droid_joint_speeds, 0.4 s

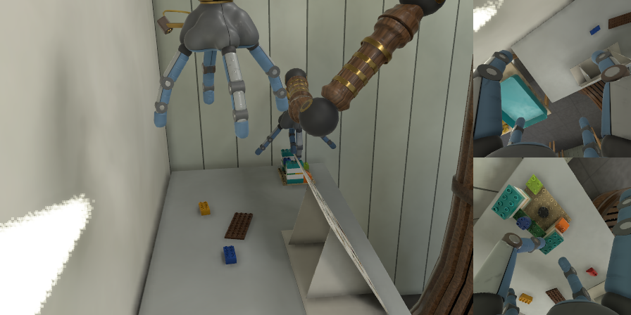R joints -13 48 107 118 134 96 -7, 308 -609 130, 0 0 -100, 20 98 0, 46, tips 0 -33 179, 146 0 158, 0 33 179, -143 0 160. L joints 32 98 -83 82 97 -98 141, 773 152 551, 0 0 -100, 0 -100 0, 195, tips 0 110 179, 110 0 179, 0 -110 179, -110 0 179. Torso joints 485. Camera 964 912 769, -25 -90 -37, -96 28 -5

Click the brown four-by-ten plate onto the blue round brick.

[-0.02, 0.03, 0.00, 0.05, -0.03, 0.02, -0.06, 0.76, 0.000, 0.000, 0.000, 0.000, 0.000, 0.000, 0.000, 0.000, 0.000, 0.000, 0.000, 0.000, 0.00, 0.00, 0.00, 0.00, 0.00, 0.00, 0.00, 0.00, 0.000, 0.000, 0.000, 0.000, 0.000, 0.000, 0.000, 0.000, 0.000, 0.000, 0.000, 0.000, 0.001]
